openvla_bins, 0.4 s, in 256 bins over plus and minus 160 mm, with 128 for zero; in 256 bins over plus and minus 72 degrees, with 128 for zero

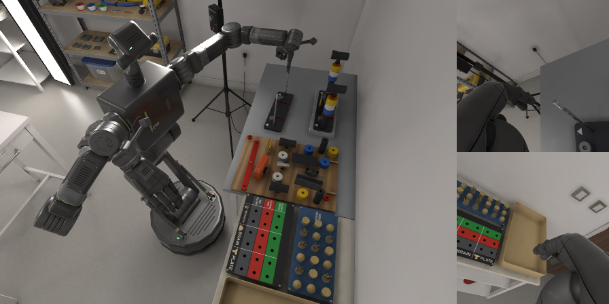R -186 118 777, 5 62 79, 84 40 -36, 96, tips 15 -12 123, 21 106 124, 4 106 125, -13 107 122, -28 104 102. L 301 -466 1426, 3 61 79, 11 79 -61, 91, tips 15 6 125, 23 -100 126, 6 -99 125, -10 -41 66, -22 -39 59. Base. Camera 1126, -5 -61 -79

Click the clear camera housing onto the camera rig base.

128 128 128 128 128 128 255 128 128 128 128 128 128 128 128 128 128 128 128 128 128 128 129 153 96 130 145 158 241 128 128 128 128 128 128 128 128 128 128 128 128 128 128 128 128 128 128
